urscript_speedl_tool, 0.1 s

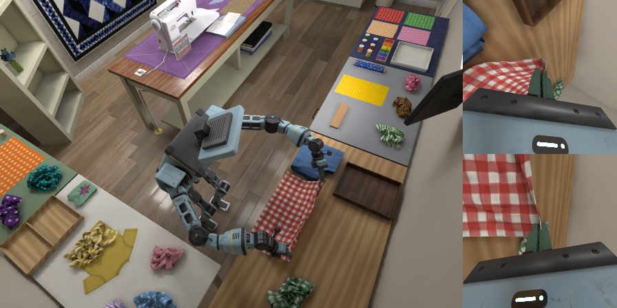R 190 1416 325, 69 70 -17, 68 -71 -17, 2. L 440 1417 766, 19 71 -68, 19 -71 -68, 2. Base. Camera 1576, -6 82 56, 100 8 0

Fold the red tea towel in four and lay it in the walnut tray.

speedl(in_tool([-0.013, 0.029, 0.030, 0.00, 0.00, 0.00]), a=5) # right
rq_move(253) # right
speedl(in_tool([0.031, 0.020, 0.020, 0.00, 0.00, 0.00]), a=5) # left
rq_move(251) # left
set_base([0.000, 0.000, 0.00])
